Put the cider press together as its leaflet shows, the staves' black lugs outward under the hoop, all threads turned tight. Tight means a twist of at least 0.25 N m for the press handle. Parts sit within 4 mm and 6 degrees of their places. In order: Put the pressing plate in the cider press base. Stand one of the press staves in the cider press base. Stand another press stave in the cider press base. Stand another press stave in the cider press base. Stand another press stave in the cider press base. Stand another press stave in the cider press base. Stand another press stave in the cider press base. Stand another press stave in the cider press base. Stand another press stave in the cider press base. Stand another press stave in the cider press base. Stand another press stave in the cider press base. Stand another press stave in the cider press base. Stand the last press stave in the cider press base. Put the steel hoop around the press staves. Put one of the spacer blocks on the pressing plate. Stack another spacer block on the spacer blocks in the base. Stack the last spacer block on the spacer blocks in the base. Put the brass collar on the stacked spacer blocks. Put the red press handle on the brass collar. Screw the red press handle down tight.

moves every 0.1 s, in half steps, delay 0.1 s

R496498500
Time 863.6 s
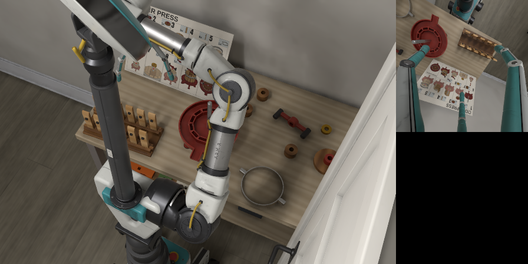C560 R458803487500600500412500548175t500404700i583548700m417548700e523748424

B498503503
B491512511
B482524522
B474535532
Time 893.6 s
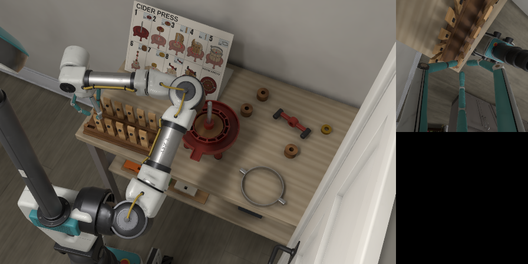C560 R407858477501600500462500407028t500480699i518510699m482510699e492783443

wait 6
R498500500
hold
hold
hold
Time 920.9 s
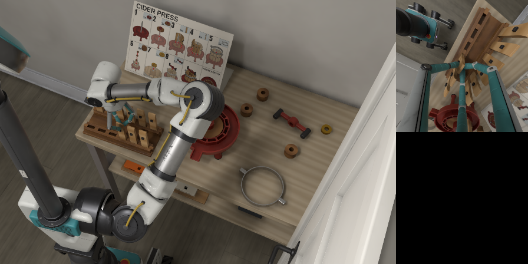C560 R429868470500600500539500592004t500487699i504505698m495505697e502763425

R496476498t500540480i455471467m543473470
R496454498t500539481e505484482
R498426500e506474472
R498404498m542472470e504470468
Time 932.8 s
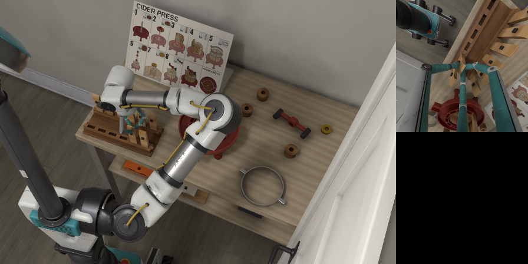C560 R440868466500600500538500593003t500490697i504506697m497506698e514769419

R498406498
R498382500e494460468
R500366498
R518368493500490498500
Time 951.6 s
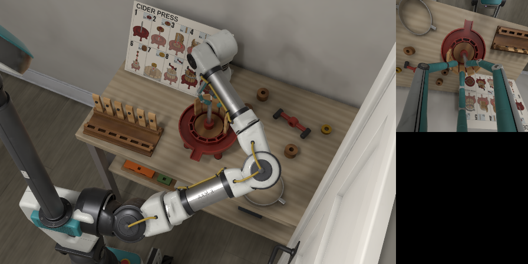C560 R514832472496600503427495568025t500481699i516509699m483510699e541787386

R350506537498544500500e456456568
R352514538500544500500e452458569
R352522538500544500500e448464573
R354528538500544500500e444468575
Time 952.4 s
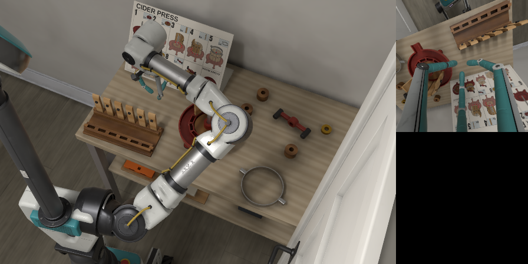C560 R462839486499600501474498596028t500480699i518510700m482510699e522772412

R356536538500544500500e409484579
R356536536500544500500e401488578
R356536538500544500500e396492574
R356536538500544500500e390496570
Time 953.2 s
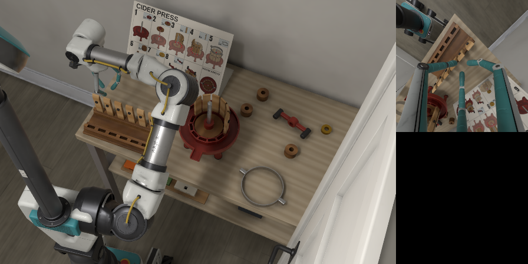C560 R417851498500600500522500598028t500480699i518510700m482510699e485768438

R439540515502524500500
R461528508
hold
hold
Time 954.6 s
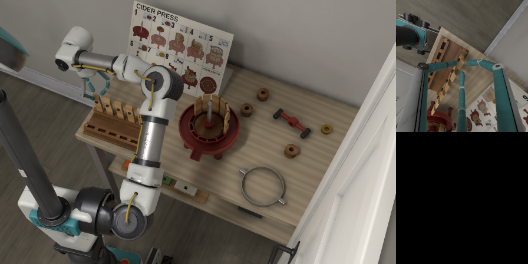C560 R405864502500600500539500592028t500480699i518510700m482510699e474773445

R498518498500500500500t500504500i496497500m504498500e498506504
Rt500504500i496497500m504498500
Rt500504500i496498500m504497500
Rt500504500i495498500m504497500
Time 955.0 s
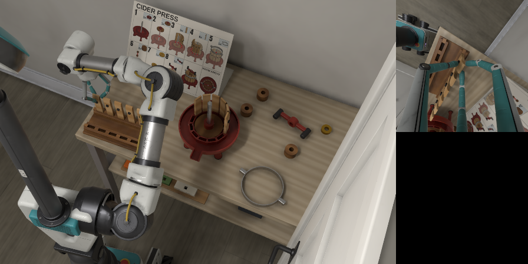C560 R405868502500600500539500592020t500483699i515508699m486508699e474774445

Rt500504500i496498500m504498500
Rt500499500i496497500m505497500
Rt500499500i495497500m500500499
Ri495497500m499500500
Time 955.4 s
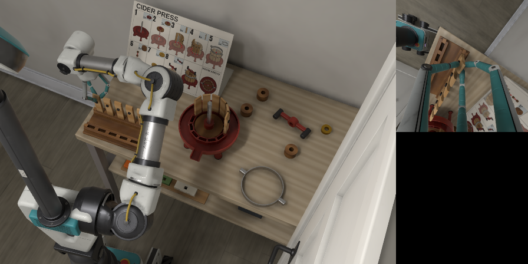C560 R405868502500600500539500592013t500486700i511507700m490507700e474774445

Ri499499500m501499500
Rt500517494i482488491m520488492
Rt500532486i465478478m539477478
R498494498t500542478i455471466m546472467
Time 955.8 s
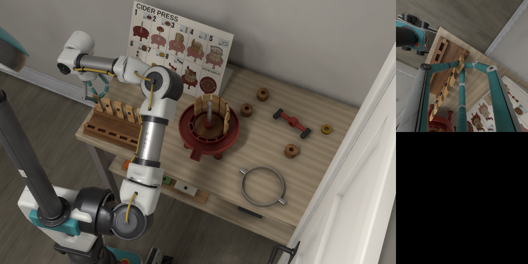C560 R405868502500600500539500592005t500486699i504504699m495504699e474774445

R498476498i454472466m545472467
R496452498t500539480i454471466
R496422498
R496396498e495466482
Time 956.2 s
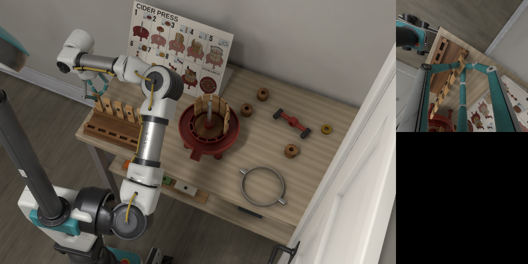C560 R405865502500600500539500592002t500489697i503505698m497505698e474773445

R498372498t500538481e491456475
R504358496500498500500e492452471
R531370484500492500500e520458465
R566396470500482500500e557466457
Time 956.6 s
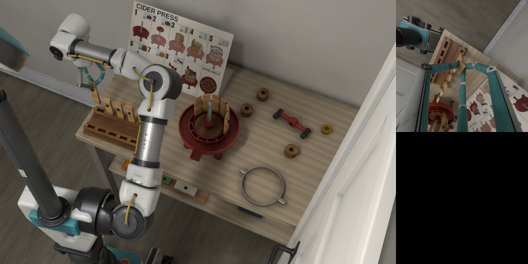C560 R405846502500600500539500592002t500489697i503505698m497505698e474765441

R605438454500474500500e597482452
R629474445500468500500e621498445
R640498440500464500500e634514440
R644506440500464498500e632524433
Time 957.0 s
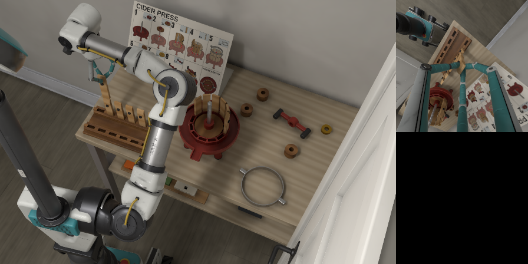C560 R419833496499600501527499596002t500489697i503505698m497505698e487761432

R644508438500464498500e628530427
R642508438500464498500e621536423
R642506438500464498500e615542416
R642506440500464498500e609548410
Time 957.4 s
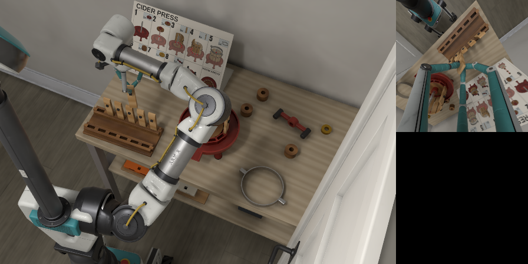C560 R445834486499600502506498600002t500489697i503505698m497505698e510765420

R642506438500464498500e601554408
R642508438500462498500e594556403
R642508438500462498500e586562401
R642508438500464498500e578564398
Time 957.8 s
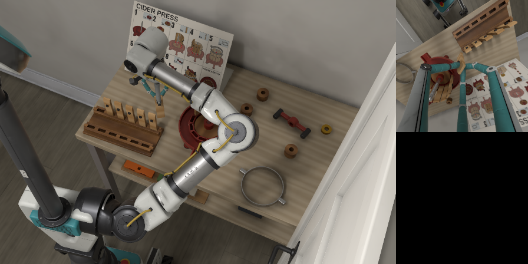C560 R469836476499600502484497599002t500489697i503505698m497505698e528773404

R642508440500464498500e568568402
R642506440500464498500e558566401
R642506438500464498500e550568401
R642506438500464498500e542568404
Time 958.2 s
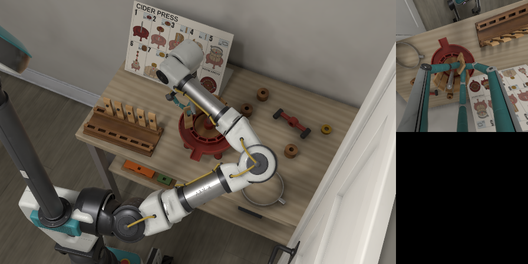C560 R491837467498600503466497594002t500489697i503505698m497505698e540784386

R636508442500464498500e533566412
R623512449500466498500e524560427
R586526471500474498500e515544451
R545536493500484498500
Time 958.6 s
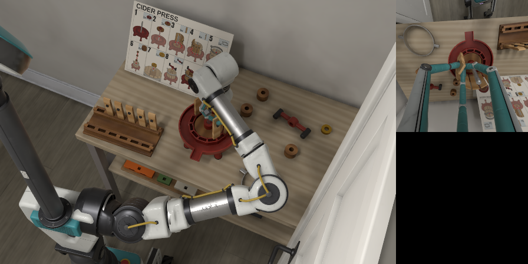C560 R518839456497600503445496583002t500489697i503505698m497505698e546795371

R514530505
hold
hold
hold
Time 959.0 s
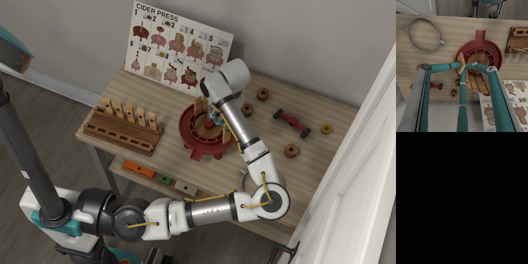C560 R524844456498600503439496579002t500489697i503505698m497505698e547798369

hold
hold
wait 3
R489500509500500502500
R483504521
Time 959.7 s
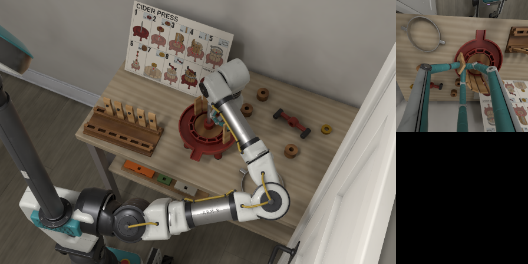C560 R524844456498600503439496579002t500489697i503505698m497505698e547798369

R476506531500502504500
R476508533
R481506525
R487506513502500500500
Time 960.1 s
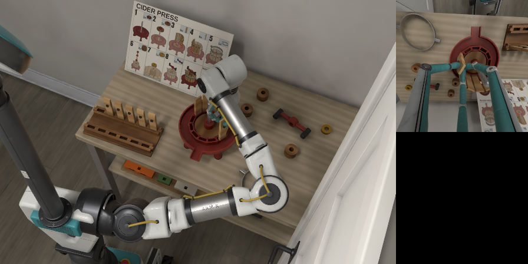C560 R521846461496600503440495580002t500489697i503505698m497505698e547797373

R494508504
R496510500
R496512498
R496514498
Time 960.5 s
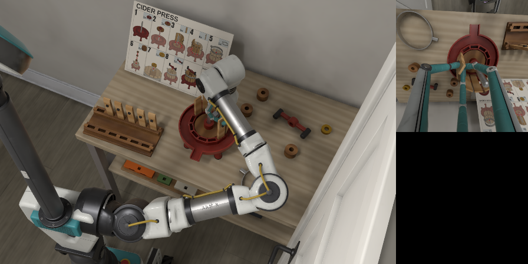C560 R520848462496600503440495579002t500489697i503505698m497505698e547797374

hold
hold
hold
hold
R498506500
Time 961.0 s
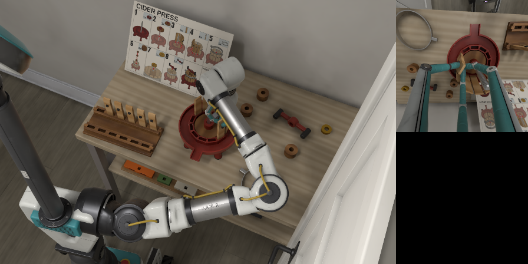C560 R520850462496600503439495579002t500489697i503505698m497505698e547798373

R498514498
R498518498
R496516498t500529487i464477477m535477478
R496510500t500510496i487492494m513492494
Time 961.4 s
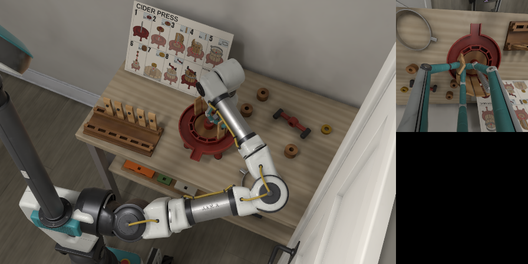C560 R520852462496600503440495579002t500489697i503505698m497505698e547799373

Rt500499500i501500500m499500500
Rt500499500i501501500m499500500
Rt500499500i501500500m499500500
Rt500499500i501500500m499500500
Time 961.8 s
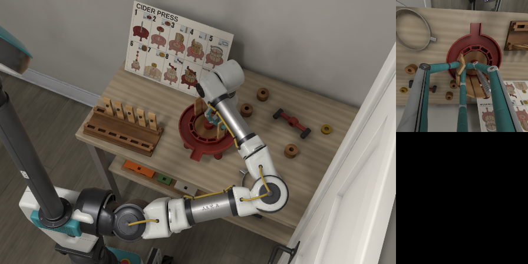C560 R520853462496600503440495579008t500486698i506506699m495506698e547799373

Rt500495500i505502500m494503500
R496496498t500492501i510504500m489504500
hold
Rt500498501m495501501
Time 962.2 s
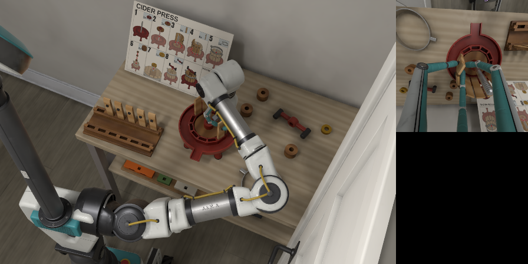C560 R520853462496600503440495579023t500479698i513509699m486510698e547799373

Rt500502501i502500500
Rt500503501
hold
hold
hold
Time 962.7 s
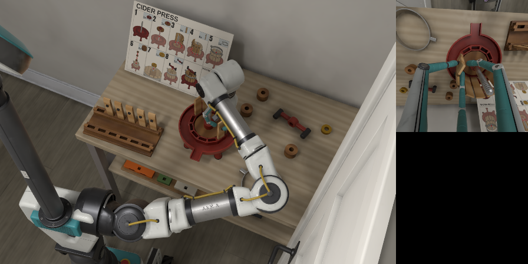C560 R520853462496600503439495579026t500480700i517510699m484510699e547799373

R496498500
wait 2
R496492500
R496472498
R496446498500502500500e496482504
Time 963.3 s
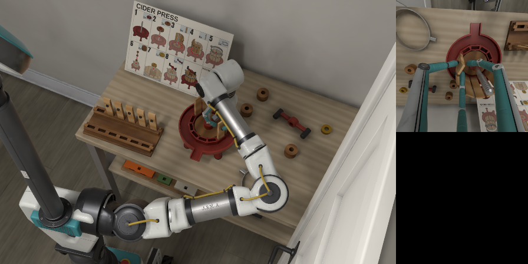C560 R520853462496600503439495579026t500480700i517510699m484510699e547799373

R496416498500508500500e492466506
R490396501500518500500
R459400512498528498500
R423416524498536498500
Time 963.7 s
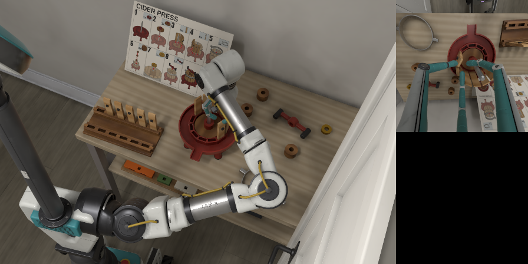C560 R519840463496600504445495583026t500480700i517510699m484510699e546794375

R386448537498536498500
R365474542498536498500t500499500i501500500m499500500e462442572
R355496546498534500500
R353508546500536500500
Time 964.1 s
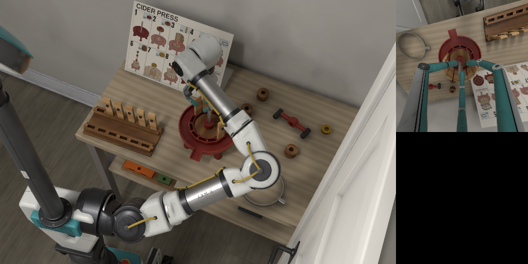C560 R501831469498600503463497593027t500480700i517510699m483510699e541784385

R353520546500536500500
R355528546500534500500e445464583
R357536546498534502500e439466585
R359538544500534502500e433468584
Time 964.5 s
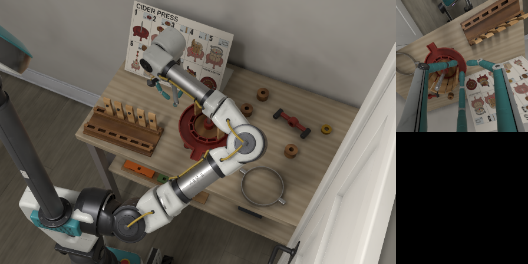C560 R477835477500600502483498598027t500479700i517510699m483510699e531776400

R359542544500534502500e427476586
R359542544500534502500e421482588
R359542544500534502500e413484587
R359540546500534500500
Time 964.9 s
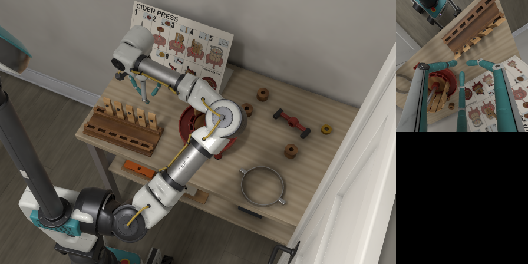C560 R453842485500600501503499600027t500479700i517510699m483510699e518770415

R359540544500534500500
R361542542500534500500
R378544539500532502500e406506567
R394546532500528502500e417510555
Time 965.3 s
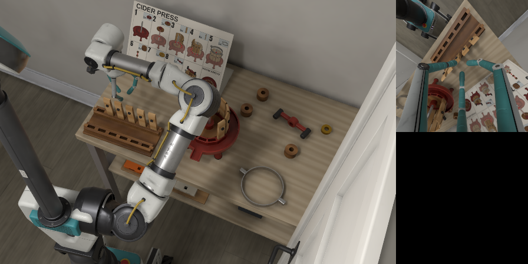C560 R430850492501600500523500597027t500479700i517510699m483510699e500769430

R419544523500522502500e433512542
R439540517502516500500
R463528510502510500500
hold
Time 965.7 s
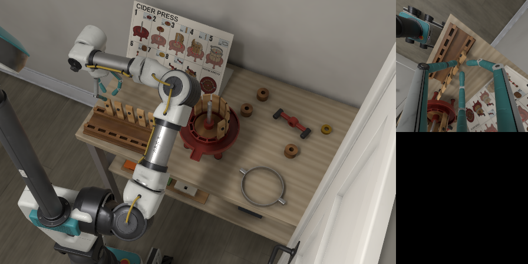C560 R416857497500600500535500594027t500479700i517510699m483510699e487770439

hold
hold
hold
hold
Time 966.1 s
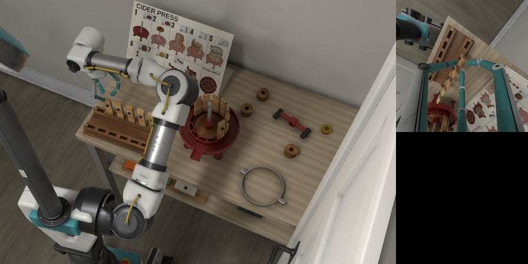C560 R415859497500600500537500593027t500479700i517510699m483510699e485770440

hold
R498514500500502500500
R498528500500504500500
R498540500
R498540500
R498536498500502500500
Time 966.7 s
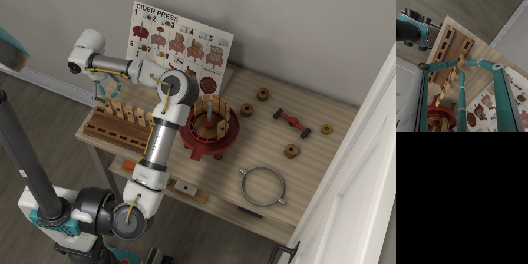C560 R415862498500600500538500592027t500479700i517510699m483510699e486772441

R496530498t500503500i498499500m502499500
Rt500506500i496498500m504498500
Rm504498500
Rt500506500i496498500m504497500
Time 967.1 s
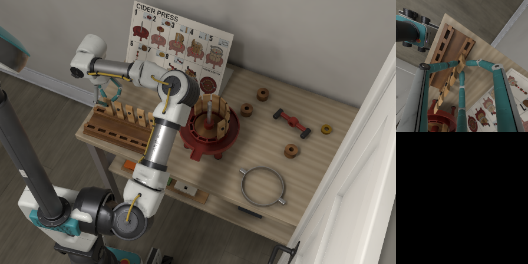C560 R415868497500600500539500592022t500483700i516509699m485509699e486775442

R498500498t500506500i496498500m504497500
Rt500502500i496498500m504497500
Rt500502499i499499500m501499500
Rt500518493i482488492m519488491
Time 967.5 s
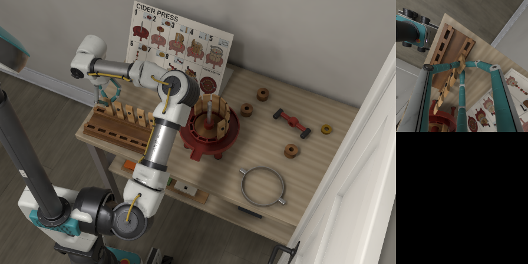C560 R415868497500600500539500592014t500487700i511508700m489507700e486775442

Rt500534484i464478479m537478478
Rt500544476i456471468m545470468
R498494500i460471471m538470472
R498476500t500541478i461470472m541471470
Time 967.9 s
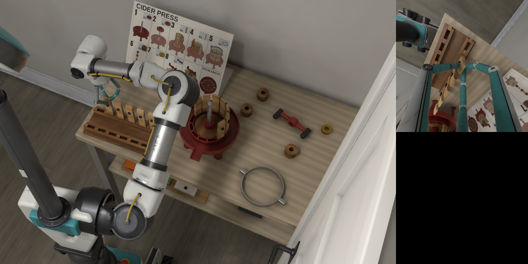C560 R415868497500600500539500592004t500490698i504507697m497507697e486775442

R498452498t500540479i459471470
R496424498e497470484
R496402498e495462480
R496380498e487454477
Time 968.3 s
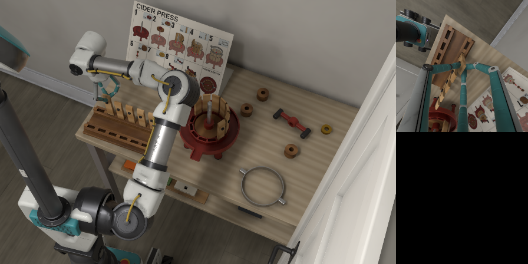C560 R415862498500600500539500592004t500491698i504507697m497507697e486773441

R500366496e492454473
R523370485500496500500e512456465
R552388471500492500500e541464454
R587428453500486500500e577480444
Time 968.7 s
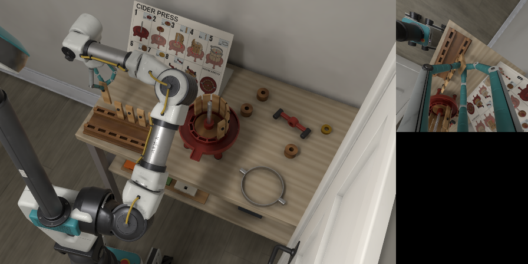C560 R416842497500600500538500592004t500491698i504507697m497507697e485764436

R614468438500482498500e606500436
R628496431500480498500e618514429
R632506430500478498500e621524421
R632508428500478500500e617530415
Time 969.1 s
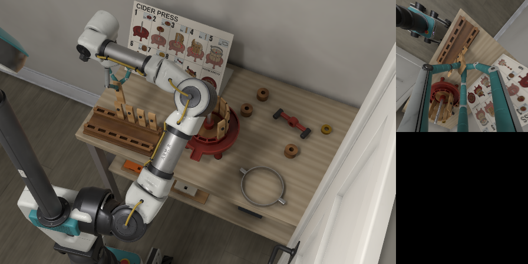C560 R433833488500600501530499595004t500491698i504507697m497507697e501762425

R630508427500478500500
R630508429500480498500
R630508429500480498500
R630508429500480498500e590554399
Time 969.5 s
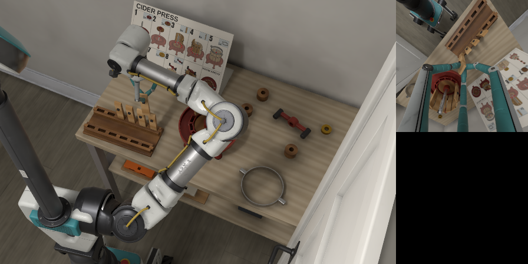C560 R456835477499600502517498598004t500491698i504507697m497507697e521768410

R630508429500478498500e584558393
R630508429500478498500e574562392
R630510429500478498500e568570390
R630510429500480498500e558572389
